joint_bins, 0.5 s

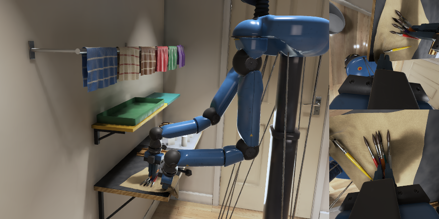R joints -33 25 59 -1 -78 -49, 514 64 793, 8 4 -100, 99 -14 7, 10. L joints 16 -10 99 33 -82 -16, 413 185 804, 25 -48 -84, -2 -87 50, 2. Torso joints 738. Base. Camera 106 1441 1468, 24 -95 -22, -97 -25 2

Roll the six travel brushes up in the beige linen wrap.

128 128 126 128 130 128 1 128 128 128 128 128 128 0 128 128 128 128
